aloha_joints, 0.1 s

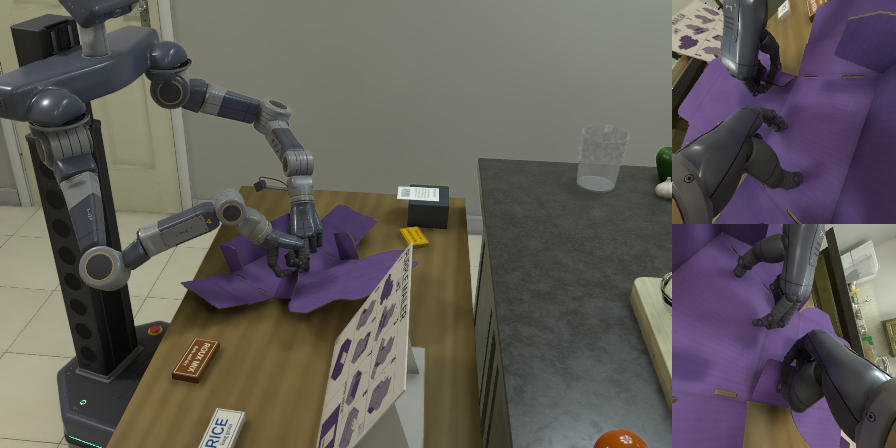R joints 32 45 -63 89 35 -65 -24, 579 -92 44, 31 -20 -93, 58 82 2, 0, tips 16 40 102, 18 54 111, 7 44 63, -10 41 57, -22 42 51. L joints 33 66 -89 80 74 -50 -15, 539 38 17, 2 0 -100, -52 86 -1, 76, tips 15 -2 124, 24 -90 126, 7 -95 125, -10 -40 66, -21 -39 59. Torso joints 492. Base. Camera 1214 -1364 1008, -33 80 -50, 92 38 0
[0.574, 1.156, -1.552, 1.395, 1.296, -0.872, -0.261, 0.79, 0.015, -0.002, 0.124, 0.024, -0.090, 0.126, 0.007, -0.095, 0.125, -0.010, -0.040, 0.066, -0.021, -0.039, 0.059, 0.553, 0.792, -1.103, 1.546, 0.616, -1.140, -0.412, 0.00, 0.016, 0.040, 0.102, 0.018, 0.054, 0.111, 0.007, 0.044, 0.063, -0.010, 0.041, 0.057, -0.022, 0.042, 0.051, 0.492, 0.000, 0.000, 0.000]

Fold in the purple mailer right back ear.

[0.549, 1.157, -1.568, 1.359, 1.287, -0.891, -0.249, 0.73, 0.017, -0.006, 0.124, 0.022, -0.091, 0.125, 0.005, -0.090, 0.126, -0.010, -0.040, 0.066, -0.021, -0.039, 0.059, 0.553, 0.784, -1.111, 1.539, 0.612, -1.137, -0.413, 0.00, 0.018, 0.043, 0.104, 0.021, 0.040, 0.100, 0.007, 0.045, 0.063, -0.010, 0.042, 0.057, -0.021, 0.042, 0.051, 0.490, 0.000, 0.000, 0.000]
